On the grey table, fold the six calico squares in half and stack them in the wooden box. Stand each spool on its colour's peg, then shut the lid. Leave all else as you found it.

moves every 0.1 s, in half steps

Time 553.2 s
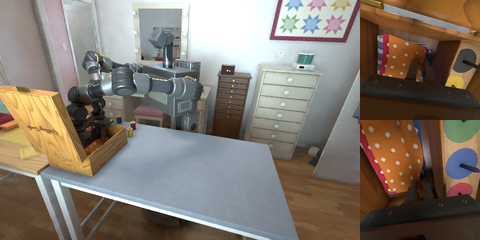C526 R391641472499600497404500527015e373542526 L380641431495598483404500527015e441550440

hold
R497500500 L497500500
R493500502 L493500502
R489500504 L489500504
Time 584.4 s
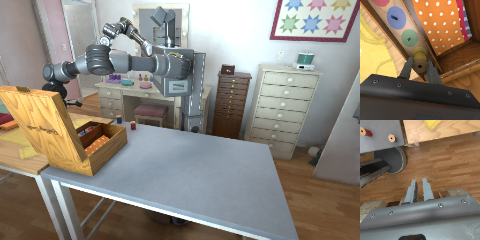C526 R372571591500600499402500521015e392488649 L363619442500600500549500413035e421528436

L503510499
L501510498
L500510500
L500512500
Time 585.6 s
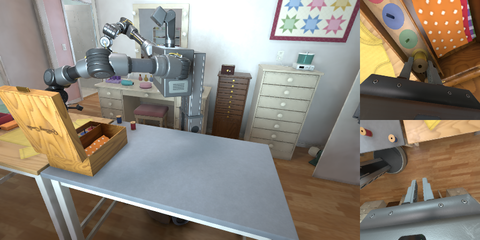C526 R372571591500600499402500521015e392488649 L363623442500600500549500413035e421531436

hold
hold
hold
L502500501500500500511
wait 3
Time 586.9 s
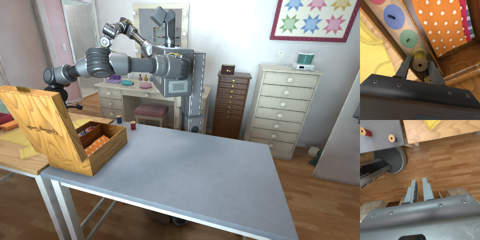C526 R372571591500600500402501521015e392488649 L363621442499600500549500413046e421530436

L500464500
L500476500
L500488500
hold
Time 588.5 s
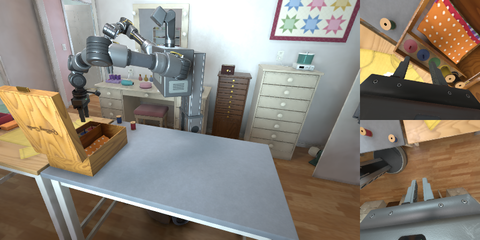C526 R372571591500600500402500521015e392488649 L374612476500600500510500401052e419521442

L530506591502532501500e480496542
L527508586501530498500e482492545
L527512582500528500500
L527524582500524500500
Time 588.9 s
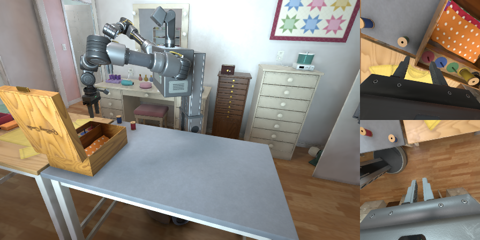C526 R372571591500600500402501521015e392488649 L379614493500600500489500401052e415520451

L527536580500520500500
L523552568500518500500
L519564554501518498500
L509562530502512501500
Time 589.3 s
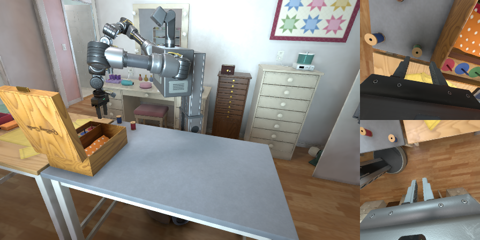C526 R372571591500600499402500521015e392488649 L383624507500600500476500403052e411527460

L503552509502506501500
L500530500
L501512498
hold
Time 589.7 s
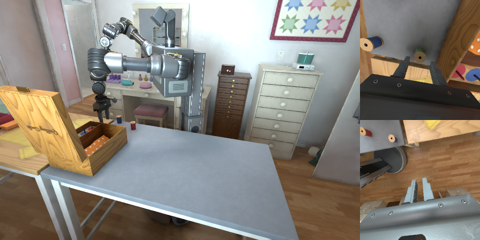C526 R372571591500600500402500521015e392488649 L384631509500600501473501404052e410533461

hold
L500498500
hold
hold
L500498500
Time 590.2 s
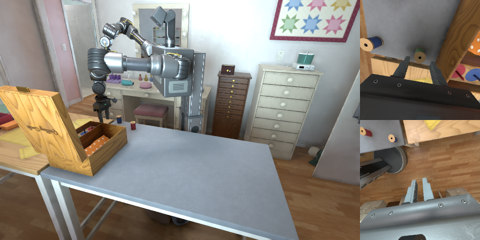C526 R372571591500600500402500521015e392488649 L384631509500600501473501404052e410532461

L500498500
hold
hold
L500508500
L498518499e498506508
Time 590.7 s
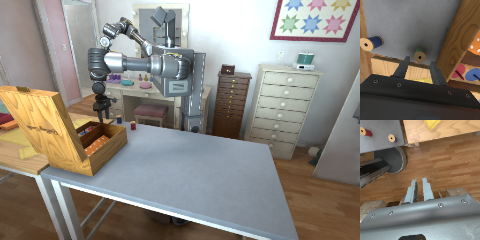C526 R372571591500600499402500521015e392488649 L384631509500600501473501404052e410533461

L498530499498500499500
L500536500
L501540503
L500540500
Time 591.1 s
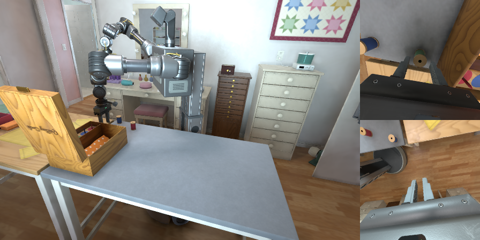C526 R372571591500600499402500521015e392488649 L384638509501600500473500404052e409537463

L500534500
L501526498
hold
L500504500
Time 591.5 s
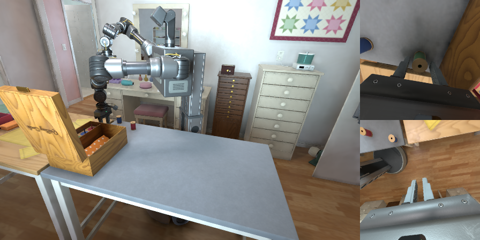C526 R372571591500600500402500521015e392488649 L383643509500600500473500404052e409541464

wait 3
L501500498500500500493
hold
hold
L502500501500500500493
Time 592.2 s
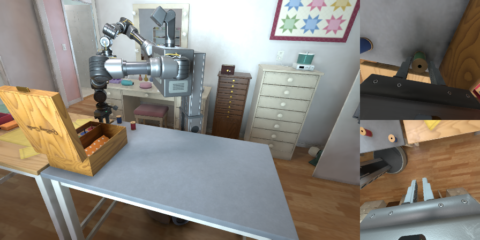C526 R372571591500600499402500521015e392488649 L383643509500600500473500404045e409541464

L502500501500500500493
L500500500500500500493
L500500500500500500493
hold
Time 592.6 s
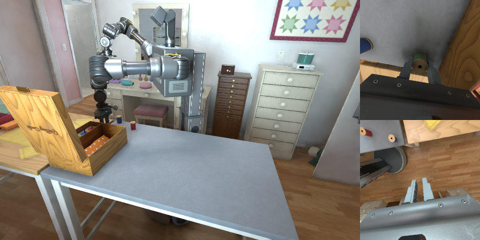C526 R372571591500600499402500521015e392488649 L383643509500600500473500404035e409541464

hold
L500500500500500500493
L500500500500500500504
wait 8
L502484501
L502464501
L500436500
L500420500501500503500e507438492
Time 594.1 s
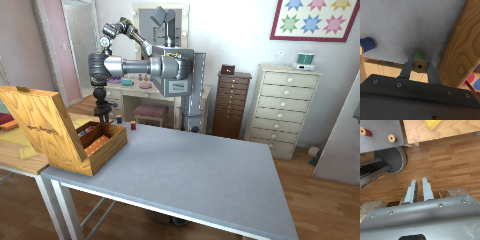C526 R372571591500600499402501521015e392488649 L383637509500600500473500404035e409537463

L501410498502496501500e509426490
L500410494500494500500e512430489
L493412481500492500500e515440480
L489420469500490500500
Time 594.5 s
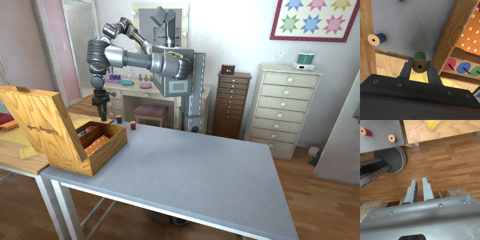C526 R372571591500600499402500521015e392488649 L383619507499600500477500403035e412523460

L483434453501484498500
L481452441501478498500
L479470428500472500500
L475482421500468500500
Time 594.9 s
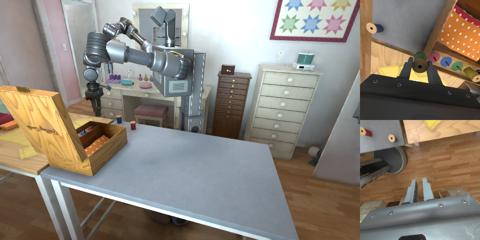C526 R372571591500600499402500521015e392488649 L380608496499600500491500400035e416517451

L473488414498468499500
L473492414498470499500
L473496414499472502500e518500464
L473500414499474502500e517502466
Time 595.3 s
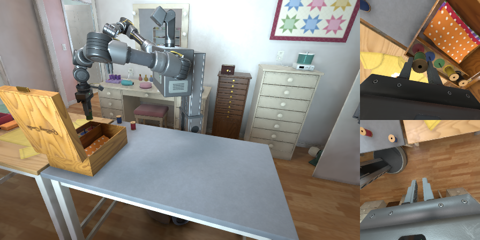C526 R372571591500600499402500521015e392488649 L374607479500600500512500401035e420517443

L473504414500478500500e515502471
L473510414500480500500
L472516416500480500500
L475522425500480500500
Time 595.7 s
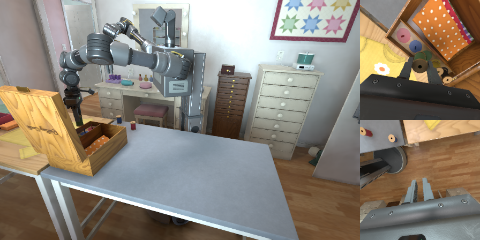C526 R372571591500600499402500521015e392488649 L369608462500600500527500404035e422519438

L484530451497486501500
L494534479497492501500
L499524497
hold
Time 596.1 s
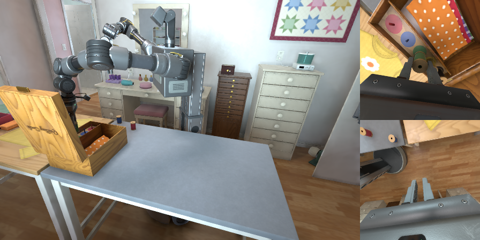C526 R372571591500600500402500521015e392488649 L367614455500600499533500406035e421524437

hold
hold
hold
L502502501
L502506501503500499500
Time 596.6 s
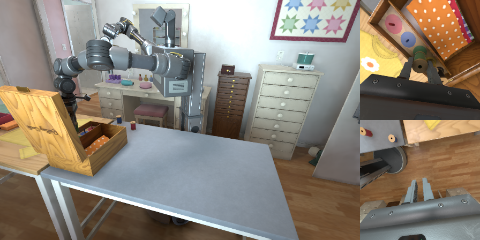C526 R372571591500600500402500521015e392488649 L367615456500600499533500406035e421524437

L501508498
L501510498
L500510500
L500510500
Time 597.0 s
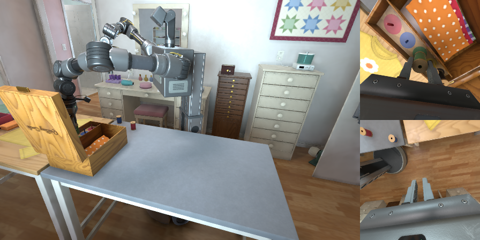C526 R372571591500600500402500521015e392488649 L367617455500600500533500406035e421525437

L500510500
L500512500
L500512500
L500512500
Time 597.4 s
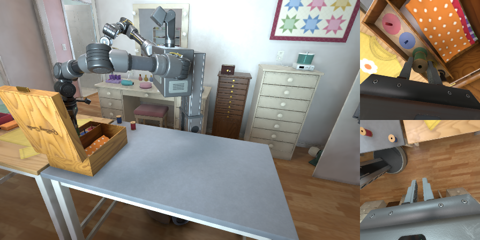C526 R372571591500600499402500521015e392488649 L367619455500600500533500406035e421527437

L500510500
L500510500
L500510500
L502510501
